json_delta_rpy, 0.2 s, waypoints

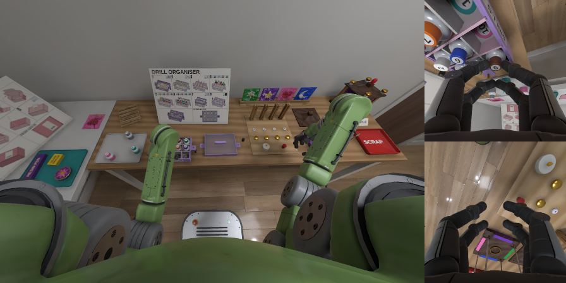R 408 -424 119, 0 0 -100, 88 48 0, 26, tips 18 -21 146, 18 21 147, -18 21 147, -18 -21 147. L 431 263 63, 25 43 -87, -87 50 0, 15, tips 18 16 146, 18 -16 147, -18 -5 143, -18 7 143. Base. Camera 100 -2 685, 53 -1 -85, -2 -100 0

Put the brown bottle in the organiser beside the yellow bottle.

{"right": {"position": {"x": -0.1, "y": 0.0, "z": 0.1}, "thumb": {"thumb_x": 0.0, "thumb_y": -0.4, "thumb_z": 0.8}, "index": {"index_x": 0.0, "index_y": 0.5, "index_z": 0.1}, "middle": {"middle_x": 0.0, "middle_y": 0.5, "middle_z": 0.1}, "ring": {"ring_x": 0.0, "ring_y": -0.5, "ring_z": 0.1}}, "left": {"position": {"x": 0.0, "y": -0.4, "z": 0.5}, "grip": 0.13, "thumb": {"thumb_x": 0.0, "thumb_y": 1.0, "thumb_z": 0.0}, "index": {"index_x": 0.0, "index_y": -1.0, "index_z": 0.0}, "middle": {"middle_x": 0.0, "middle_y": -1.0, "middle_z": 0.1}, "ring": {"ring_x": 0.0, "ring_y": 1.0, "ring_z": 0.0}}, "base": {"forward": 0.1, "left": 0.1, "turn_left": 0.0}}
